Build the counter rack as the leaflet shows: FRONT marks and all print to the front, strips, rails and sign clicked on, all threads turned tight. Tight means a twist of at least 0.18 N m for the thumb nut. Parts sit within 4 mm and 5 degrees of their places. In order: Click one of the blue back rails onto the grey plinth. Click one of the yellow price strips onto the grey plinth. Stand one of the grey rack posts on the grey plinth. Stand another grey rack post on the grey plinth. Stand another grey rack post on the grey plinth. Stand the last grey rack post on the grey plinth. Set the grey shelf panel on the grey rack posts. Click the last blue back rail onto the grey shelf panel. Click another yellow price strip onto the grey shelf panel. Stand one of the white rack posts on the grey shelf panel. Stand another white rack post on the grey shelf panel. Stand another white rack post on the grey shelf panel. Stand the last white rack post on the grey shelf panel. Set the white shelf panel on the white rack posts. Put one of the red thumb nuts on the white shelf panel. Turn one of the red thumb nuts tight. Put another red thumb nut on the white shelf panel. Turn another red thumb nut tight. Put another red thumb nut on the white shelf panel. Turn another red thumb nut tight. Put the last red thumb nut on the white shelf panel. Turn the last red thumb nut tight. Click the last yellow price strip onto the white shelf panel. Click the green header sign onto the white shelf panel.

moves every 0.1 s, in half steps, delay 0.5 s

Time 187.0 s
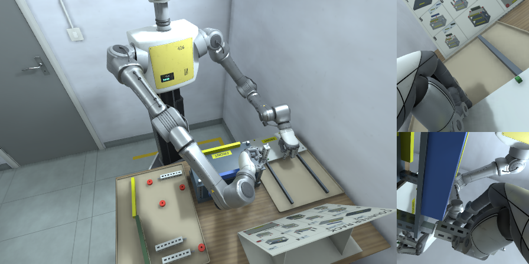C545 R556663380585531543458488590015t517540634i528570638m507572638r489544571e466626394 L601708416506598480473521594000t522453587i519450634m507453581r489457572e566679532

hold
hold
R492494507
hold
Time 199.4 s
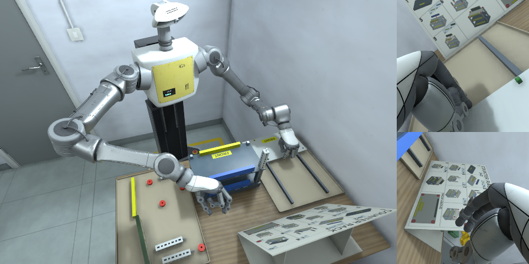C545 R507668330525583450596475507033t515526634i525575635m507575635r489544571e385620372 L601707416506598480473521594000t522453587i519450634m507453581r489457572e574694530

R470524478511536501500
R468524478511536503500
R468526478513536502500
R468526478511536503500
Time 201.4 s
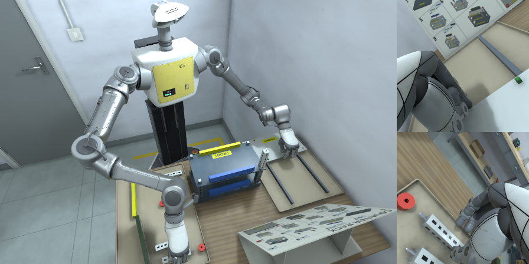C545 R472702307473596491532500405033t515526634i525575635m507575635r489544571e396638372 L601707416506598480473521594000t522453587i519450634m507453581r489457572e574694530

hold
R501498502
R504498501
hold
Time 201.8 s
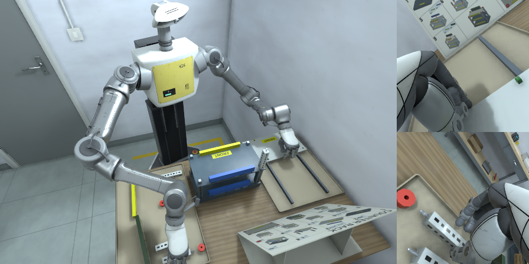C545 R471704307472596492529501404033t515526634i525575635m507575635r489544571e397640372 L601707416506598480473521594000t522453587i519450634m507453581r489457572e574694530

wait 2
R498504501t500502500i500499500m500498500
R498512499t500504500
R498518499t501513497i499495499m500494498r500500498
R498518501t500500501i500499500m500499500r500499500
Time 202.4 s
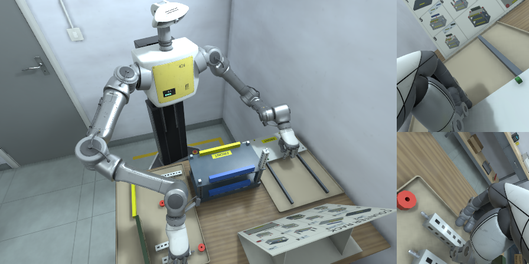C545 R472704307472596492529501404033t515526634i525575635m507575635r489544571e398640372 L601707416506598480473521594000t522453587i519450634m507453581r489457572e574694530

R499516502t499497501m500501501
R499512502t499494501r500500501
R499506502m500501500
hold
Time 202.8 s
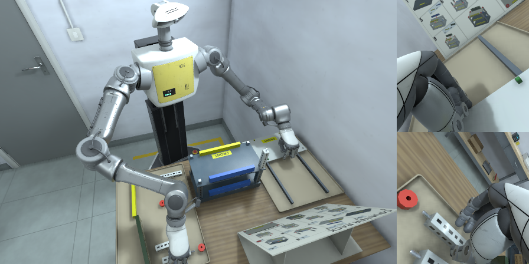C545 R472706306472596492529501404028t515529634i525574635m506573635r489544571e398641372 L601707416506598480473521594000t522453587i519450634m507453581r489457572e574694530

hold
hold
Rt501507500i499500500m500493500
Rt503516500i499492501m500492501
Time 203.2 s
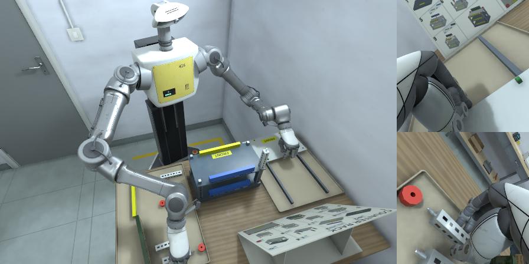C545 R472710306472596492529501404028t515529634i525573635m507573636r489543571e398643373 L601707416506598480473521594000t522453587i519450634m507453581r489457572e574694530

Ri501492501m500491500
Rt502513499i502494500m500490498
Rt503519496m500488497
Rt505526493
Rt506530490i499496499
Rt505528491
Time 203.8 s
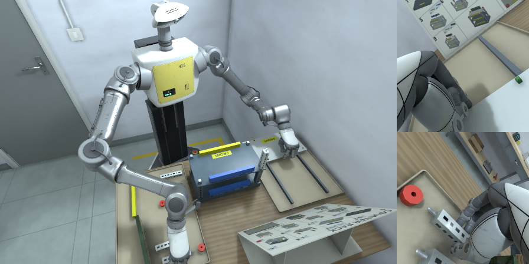C545 R472710306472596492529500404020t516534634i525572636m507568636r489543571e398643373 L601707416506598480473521594000t522453587i519450634m507453581r489457572e574694530

R498504501t505525491
Rt504521493
hold
hold
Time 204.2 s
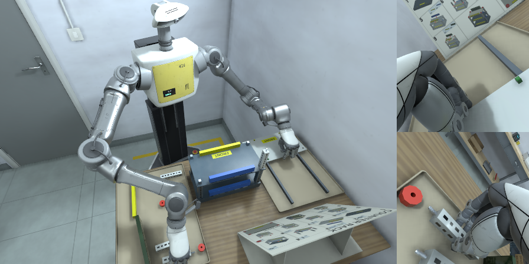C545 R472709306472596492529500404015t516538636i527570637m507568638r489543571e399643373 L601707416506598480473521594000t522453587i519450634m507453581r489457572e574694530

R498490501
R499478502501500498500
R500466506503500489500
R500458515504500480500
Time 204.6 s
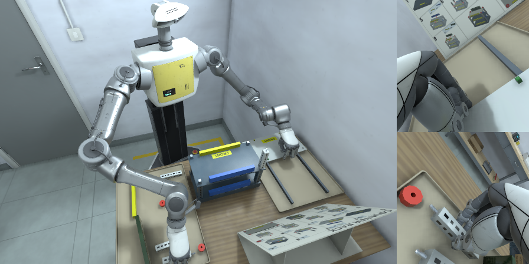C545 R472709306472596491529500404015t517539636i527571637m507569638r489543571e399643373 L601707416506598480473521594000t522453587i519450634m507453581r489457572e574694530

R502452522506500471500
R507448529507498467500e450484507
R510448533508498462500e448482507
R508450533509498462500
R508454535511498461500
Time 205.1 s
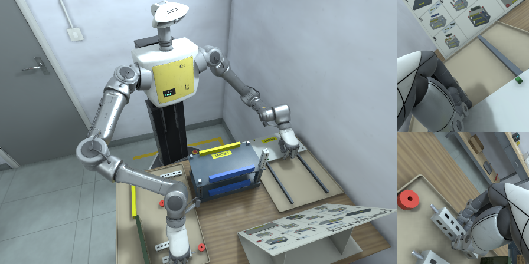C545 R473706307475597492529500404015t517540636i527571637m508570639r489543571e397641372 L601708416506598480473521594000t522453587i519450634m507453581r489457572e574694530

R508454535509498462500
R509456537509500462500
R507458538509498462500
R508458539511498461500
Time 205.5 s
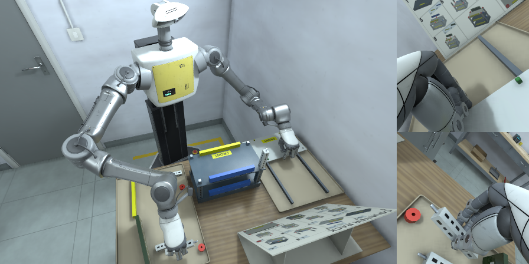C545 R475696312498600496530497405015t517540636i527571637m508570639r489543571e386638374 L601707416506598480473521594000t522453587i519450634m507453581r489457572e574694530

R508460541511498461500
R509460543510498464500
R509462543510498464500
R510462547511498461500
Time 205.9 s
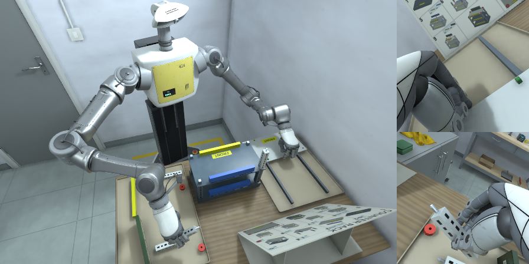C545 R478686320525597503530496405015t517540636i527571637m508570639r489543571e374637377 L601707416506598480473521594000t522453587i519450634m507453581r489457572e574694530

R510462549511498461500
R510462553510498464500
R511462557510498464500
R512464563512498463500e481550528
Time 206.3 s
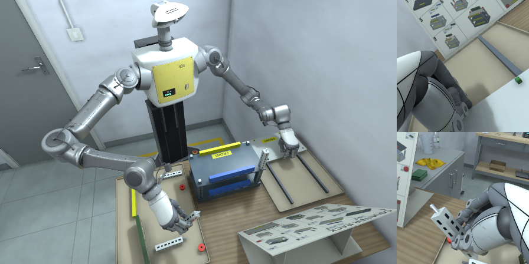C545 R481678328550586510530494405015t517540636i527571637m508570639r489543571e365639381 L601707416506598480473521594000t522453587i519450634m507453581r489457572e574694530

R514464569512498463500e488560531
R515464573512498463500
R515468573511498466500
R513478565508498472500
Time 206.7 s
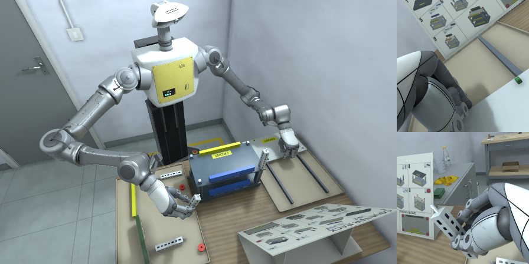C545 R484669338571569517530493405015t517540636i527571637m508570639r489543571e358645387 L601707416506598480473521594000t522453587i519450634m507453581r489457572e574694530

R512490553506498479500
R508504533505498488500
R503514518504500493500
R500512508
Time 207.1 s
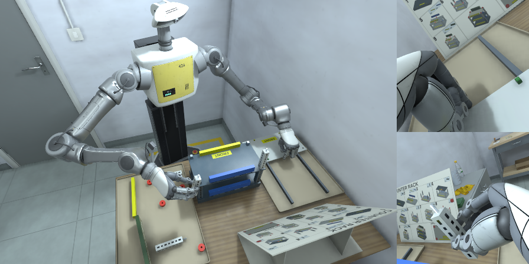C545 R488661352586546523529493404015t517540636i527571637m508570639r489543571e355658394 L601707416506598480473521594000t522453587i519450634m507453581r489457572e574694530

hold
hold
hold
R499500502497502503500
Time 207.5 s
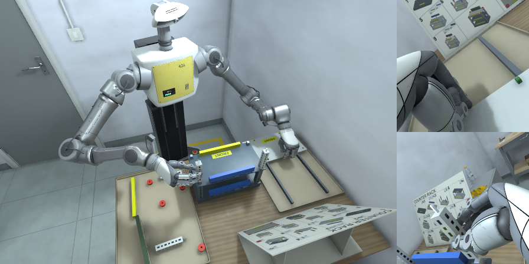C545 R490658363591532525529494404015t517540636i527571637m508570639r489543571e356671400 L601707416506598480473521594000t522453587i519450634m507453581r489457572e574694530

R498502501495504504500
R499504502497504503500
R499504502
R501506502
R501508502
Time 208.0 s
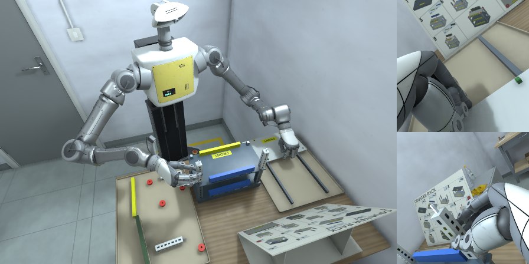C545 R490659364592530525528494404015t517540636i527571637m508570639r489543571e357674402 L601707416506598480473521594000t522453587i519450634m507453581r489457572e574694530

R499510502
R499510502
R499510502
R499510502
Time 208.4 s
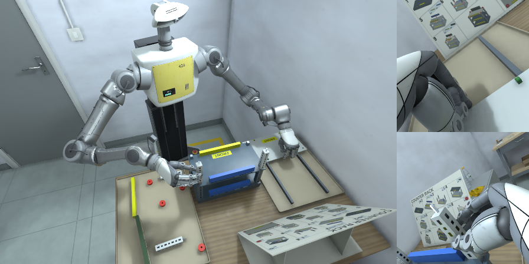C545 R490660364592532523526493404015t517540636i527571637m508570639r489543571e357675402 L601707416506598480473521594000t522453587i519450634m507453581r489457572e574694530

R499510502
R499510502
R499510502
hold
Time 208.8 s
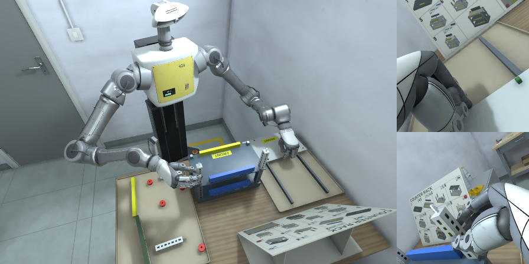C545 R490663364592532523526493404015t517540636i527571637m508570639r489543571e358677404 L601707416506598480473521594000t522453587i519450634m507453581r489457572e574694530

hold
Rt498491500i500502500m500504500
Rt498485499i500503500m500506500
Rt498487499i500504500m500508500
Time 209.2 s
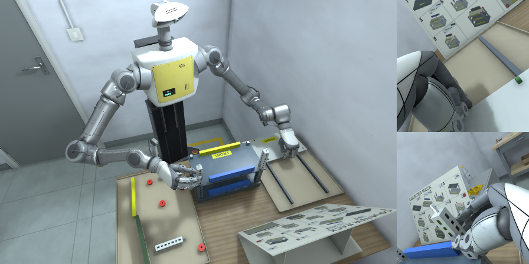C545 R490665364592532523526493404015t517540636i527571637m508570639r489543571e358678405 L601707416506598480473521594000t522453587i519450634m507453581r489457572e574694530

Rt497482498i500501500m500504500
Rt499493500i499500500m500500499
Rt500499500i499500499m499498498
Rt501504500i499501499m499499498
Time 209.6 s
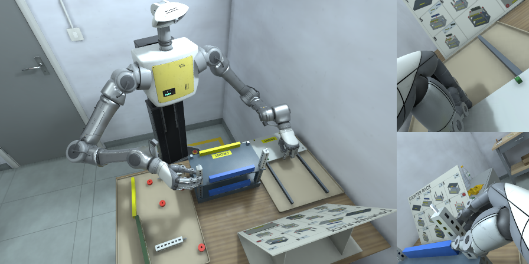C545 R490666364592532523526493404019t516537636i527573637m508572639r489543571e358679405 L601707416506598480473521594000t522453587i519450634m507453581r489457572e574694530

Rt501504499i499501499m499500498
hold
Rm500501499
Ri500501500
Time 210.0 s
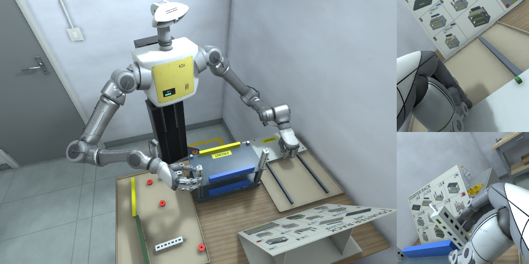C545 R490666364592532523526493404039t514520635i526575637m508576638r489543571e358679405 L601707416506598480473521594000t522453587i519450634m507453581r489457572e574694530

hold
R496498501t500501500i501500500m500499500 L499498502
R482490497i500499500 L496498507
R467482493498498501500 L496498514
R460480493492492500500 L494498516
R465482494485484498500 L493498519i499499500
R470492498479478498500 L494498516i499499500
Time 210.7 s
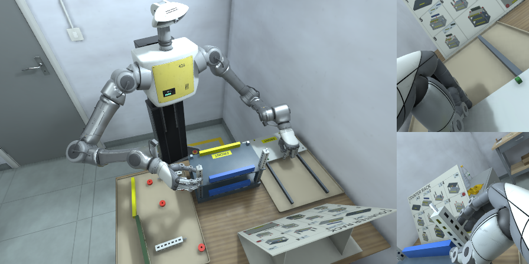C545 R490666364592532523526493404035t514525634i525576636m507576635r489543571e358679405 L601707416506598480473521594000t522453587i519450634m507453581r489457572e574694530

R476498503475472499500 L498498513
R481506506475470499500 L498498507i499497501
R484508509475470499500
R484510511474470497500 L499498502
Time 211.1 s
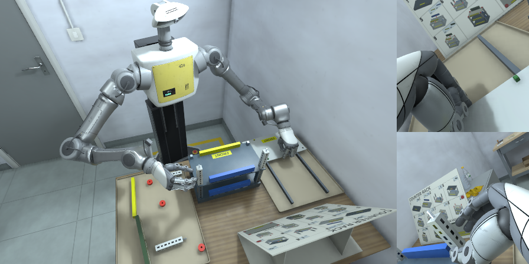C545 R485664362591533524529491405033t515526634i525575636m507575635r489543571e352673405 L601707418506598480473521594000t522453587i519449634m507453581r489457572e573694532

R486510510474470497500 Li500499500
R489512512475470499500e514438469 Li500501500
R489512514475470499500e521456471
R489514514477468499500
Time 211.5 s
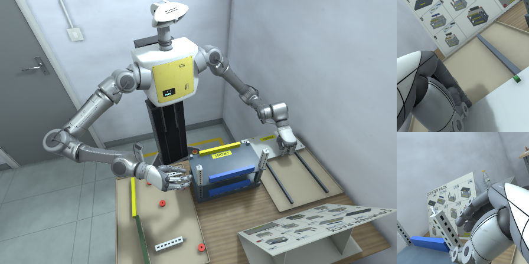C545 R480663363586537535545475414033t515526634i525575636m507575635r489543571e344657401 L600707420506598480473521594000t522453587i519449634m507453581r489457572e573695534

R491514513477468499500
R494514514477468499500
R496512514476468497500
R496512514476468497500
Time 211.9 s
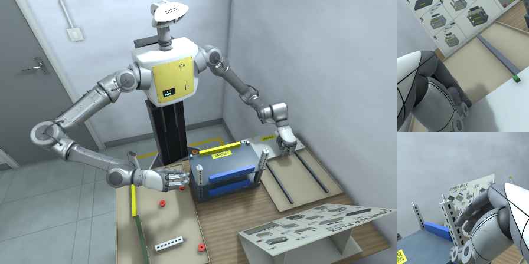C545 R477666365578544545561460432033t515526634i525575636m507575635r489543571e344642396 L600707420506598480473521594000t522453587i519449634m507453581r489457572e573695534

R496512514476468497500
R494512516476468497500
R494512516476470497500
R494514516476468497500
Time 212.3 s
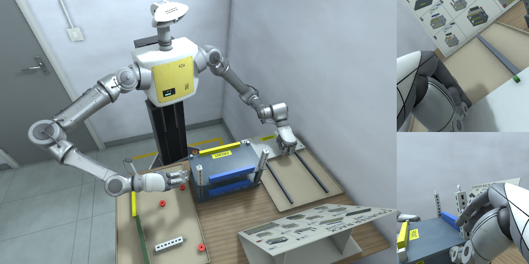C545 R475670368568551553573449456033t515526634i525575636m507575635r489543571e349636391 L600707420506598480473521594000t522453587i519448634m507453581r489457572e573695534

R494512514478468496500
R496512514478468496500
R496512516476468497500
R495512518476468497500
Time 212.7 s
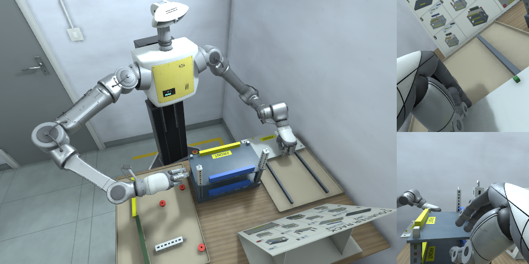C545 R473673371557559557579441483033t515526634i525575636m507575635r489543571e355636387 L600707420506598480473521594000t522453587i519448634m507453581r489457572e573695534

R493512519478468496500
R492512517477468494500
R494512516477468494500
R493514519477468494500
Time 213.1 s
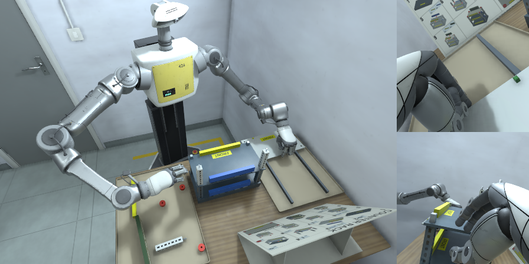C545 R471677374545567558578438511033t515526634i525575636m507575635r489543571e361636383 L600707420506598480473521594000t522453587i519448634m507453581r489457572e573695534

R491514519477468494500
R491514519477468494500
R491512519477468494500
R491512519479468494500
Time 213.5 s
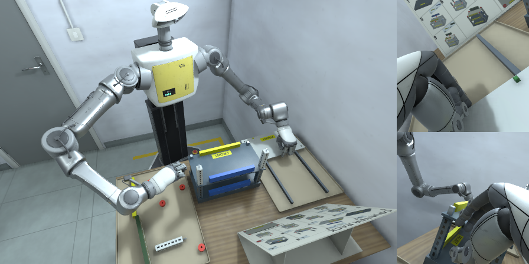C545 R470680377535576555570440539033t515526634i525575636m507575635r489543571e367636380 L600707420506598480473521594000t522453587i519448634m507453581r489457572e573695534

R489514520479468492500
R487514520477470492500
R488514522477470492500
R488514522479470492500
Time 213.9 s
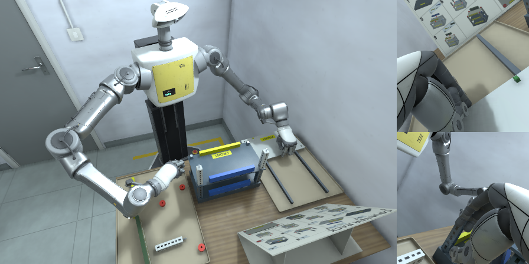C545 R468684380526583549555445563033t515526634i525575636m507575635r489543571e372635378 L600707420506598480473521594000t522453587i519448634m507453581r489457572e573695534

R486516523478468490500
R486518523476468490500
R484518524476470490500
R484518524478472490500
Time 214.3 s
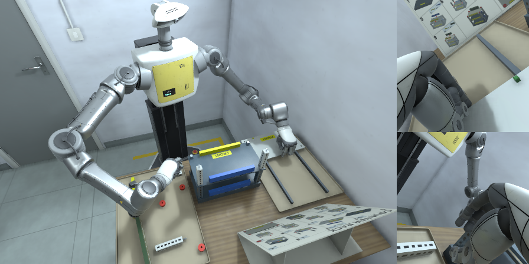C545 R466688383521589540536455582033t515526634i525575636m507575635r489543571e375634376 L600707420506598480473521594000t522453587i519448634m507453581r489457572e573695534

R484520524478472488500
R484524524476472488500e499486498
R483526522476472488500e498492501
R485524519478474488500e496496501
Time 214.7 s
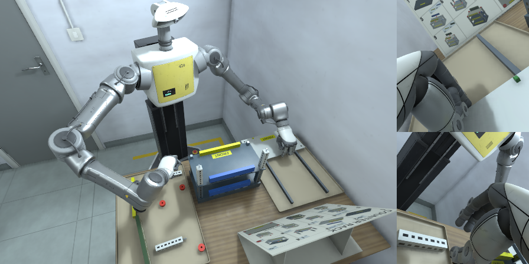C545 R463692387520594529513468594033t515526634i525575636m507575635r489543571e377633376 L600707420506598480473521594000t522453587i519448634m507453581r489457572e573695534

R488524516483480491500
R492526509488486493500
R495522506493492496500
R497516505
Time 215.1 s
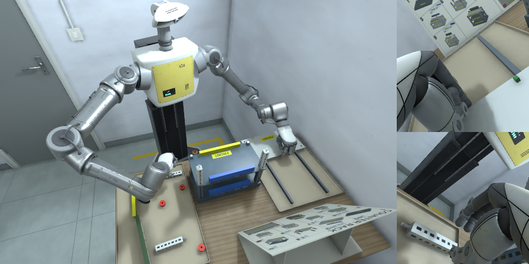C545 R460697392523596518491484598033t515526634i525575636m507575635r489543571e375630376 L600707420506598480473521594000t522453587i519448634m507453581r489457572e573695534

hold
hold
hold
R500506500t500502500i500498500m500498500
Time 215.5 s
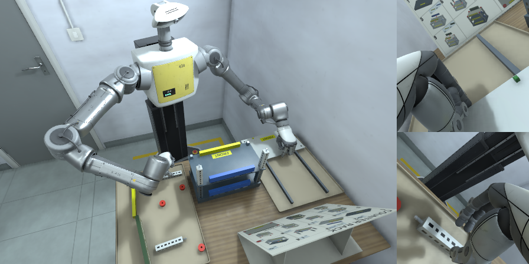C545 R458702394528596508475499597033t515526634i525575636m507575635r489543571e374630376 L600707420506598480473521594000t522453587i519448634m507453581r489457572e573695534

R500514500t500507499i500495499m500496499r500500499
R500518500t500500501i500498500m500499500r499500500
R499518502t500502500i500498500m500498500r499500500
R499516502t500498500i500501500m500501500r500500501
R498512501
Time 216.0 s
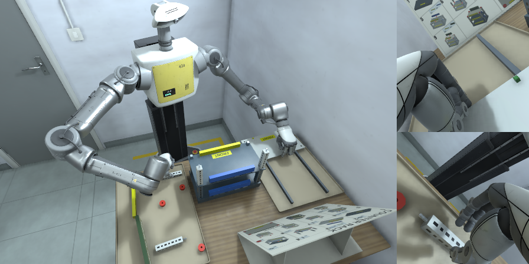C545 R457704394528596508474500596033t515526634i525575636m507575635r489543571e374631376 L600707420506598480473521594000t522453587i519448634m507453581r489457572e573695534

R498506501t500499500
hold
hold
Rt501508500m500492500
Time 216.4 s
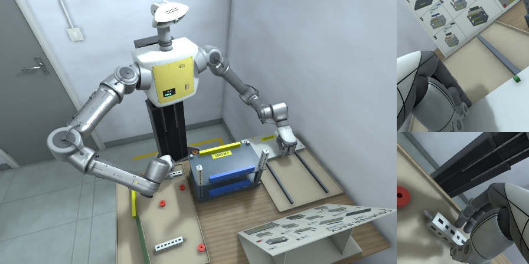C545 R458708394528596508474500596028t515528634i525572636m507573635r489543571e375633376 L600707420506598480473521594000t522453587i519448634m507453581r489457572e573695534

Rt503516500i500493500m500492501
Ri501492500m500491500
Rt503517498m500490499
Rt504522495m500489498
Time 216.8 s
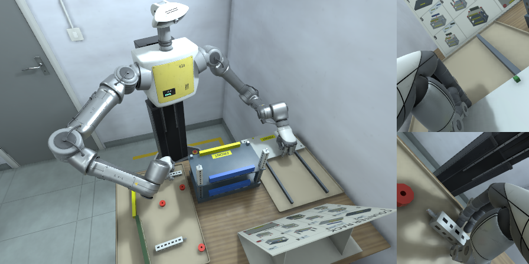C545 R458710394528596508474500597029t515528634i525572635m507573635r489543572e375634376 L600707420506598480473521594000t522453587i519448634m507453581r489457572e573695534

Rt505527492m500488497
Rt506530490
Rt506528490
hold
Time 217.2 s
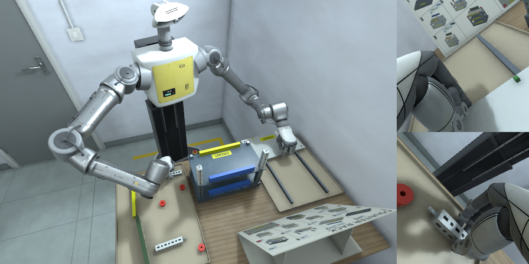C545 R458710394528596508474500597016t516536636i526568636m507568637r489543572e375634376 L600707420506598480473521594000t522453587i519448634m507453581r489457572e573695534

hold
R499504502
Re506502498 L498500501e498494499
Re508498500 Le494488500
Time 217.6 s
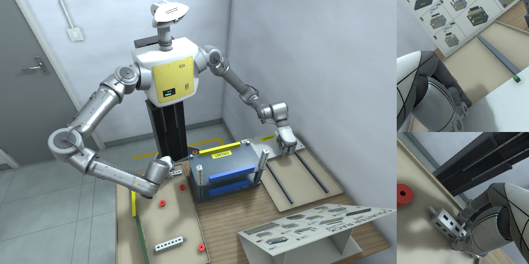C545 R458709394528596508474500597015t516539636i527570637m508569639r489543572e375634376 L600707420506598480473521594000t522453587i519448634m507453581r489457572e573695534

R499506502e510492499 L499500502e490484501
Re510490499 Le488480502
Re511490501 Le485476500
Re511488501 Le485472500
Re513486500 Le485472500
Re513486500 Le485472500
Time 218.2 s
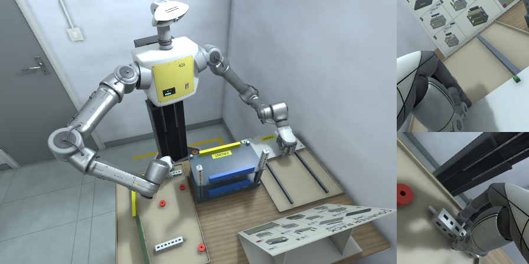C545 R458709394528596508474500597015t516539636i527570637m508569639r489543572e375633376 L600707420506598480473521594000t522453587i519448634m507453581r489457572e573693535

R499504502e511488503 Le485472498
Re511490503 Le487474498
Re509492502 L500496500e491480497
Re509494502 Le493484496
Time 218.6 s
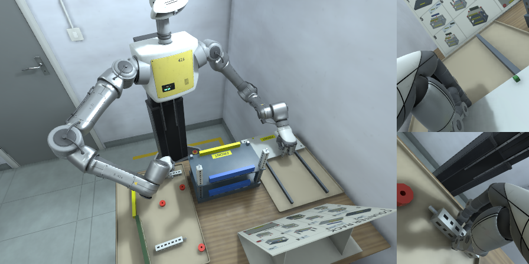C545 R458709394528596508474500597015t517539636i527570637m508569639r489543572e376630377 L600707420506598480473521594000t522453587i519448635m507453581r489457572e570689536

R499502502
hold
hold
L499496502
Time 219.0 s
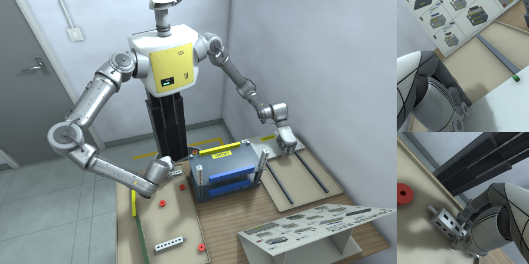C545 R458709394528596508474500597015t517539636i527571637m508570639r489543572e378626377 L600708420506598480473521594000t522453587i519448635m507453581r489457572e567683536

hold
hold
R499490502500500500500 L499480498
R499474502502502499500 L500464500498500499500
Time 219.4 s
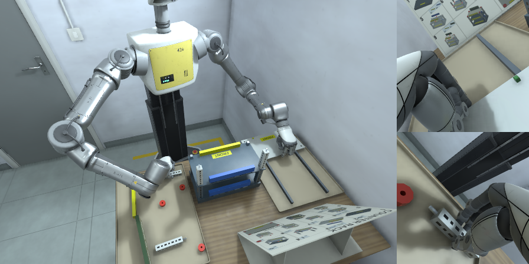C545 R458709394528596508474500597015t517539636i527571637m508569639r489543572e379625377 L600708420506598480473521594000t522453587i519448635m507453581r489457572e565681536

R501456502506510500500 L494464523488500493500
R501442502511516501500 L484476553477500486500
R501430502517522501500 L479484571470500484500
R501422502521528502500 L480490573466502483500
R504422501523530501500 L481498568464502484500
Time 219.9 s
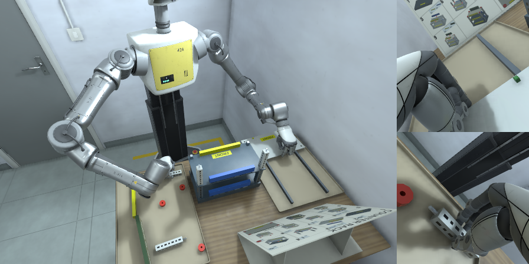C545 R458709394528596508474500597015t517540636i527571637m508570639r489543572e378625377 L600706420506598480473521594000t522453587i519448635m507453581r489457572e566681536

R508426500525530501500 L483502563464502484500
R512432497526530503500 L484502559462502486500
R512434498526530503500 L484504559462502486500
R515436502525530501500 L484506559462502486500
